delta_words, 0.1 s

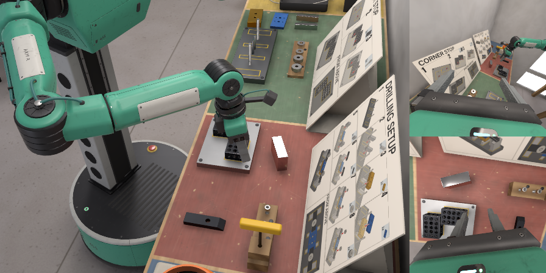R 42 790 772, 20 98 -5, 5 -6 -100, 48. L 234 554 1342, 13 33 -93, -99 -2 -14, 110. Base. Camera 886, -5 69 72, 100 7 0

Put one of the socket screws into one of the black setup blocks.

R right 17 up 5 near 53 ccw 6 tipleft 5 close 21 L right 0 B500500500
